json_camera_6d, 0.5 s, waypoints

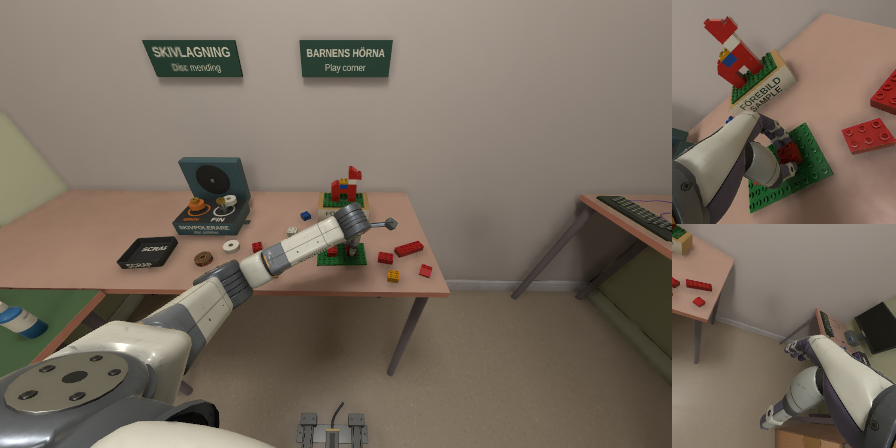R 488 125 212, 0 78 63, 40 -58 71, 96, tips 15 -12 123, 21 106 124, 4 106 125, -13 107 122, -28 104 102. L 50 79 735, 0 77 63, 4 63 -77, 25, tips 15 -27 124, 24 -66 125, 6 -67 125, -10 -43 56, -22 -42 51. Base. Head 23 39. Camera 555, 0 -78 -63
{"right": {"position": [0.488, 0.125, 0.212], "rotation": [-0.918, -0.250, 0.307, 0.396, -0.579, 0.713], "gripper": 0.096, "thumb": [0.015, -0.012, 0.123], "index": [0.021, 0.106, 0.124], "middle": [0.004, 0.106, 0.125], "ring": [-0.013, 0.107, 0.122], "little": [-0.028, 0.104, 0.102]}, "left": {"position": [0.050, 0.079, 0.735], "rotation": [0.999, -0.030, 0.032, 0.044, 0.633, -0.773], "gripper": 0.025, "thumb": [0.015, -0.027, 0.124], "index": [0.024, -0.066, 0.125], "middle": [0.006, -0.067, 0.125], "ring": [-0.010, -0.043, 0.056], "little": [-0.022, -0.042, 0.051]}, "base": [0.000, 0.000, 0.000], "head": [0.407, 0.682]}

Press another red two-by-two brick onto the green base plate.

{"right": {"position": [0.488, 0.125, 0.213], "rotation": [-0.918, -0.250, 0.307, 0.396, -0.579, 0.713], "gripper": 0.096, "thumb": [0.015, -0.012, 0.123], "index": [0.021, 0.106, 0.124], "middle": [0.004, 0.106, 0.125], "ring": [-0.013, 0.107, 0.122], "little": [-0.028, 0.104, 0.102]}, "left": {"position": [0.050, 0.092, 0.746], "rotation": [0.999, -0.028, 0.032, 0.043, 0.630, -0.775], "gripper": 0.010, "thumb": [0.020, -0.067, 0.105], "index": [0.021, -0.043, 0.116], "middle": [0.005, -0.047, 0.116], "ring": [-0.010, -0.044, 0.055], "little": [-0.022, -0.042, 0.051]}, "base": [0.000, 0.000, 0.000], "head": [0.407, 0.682]}
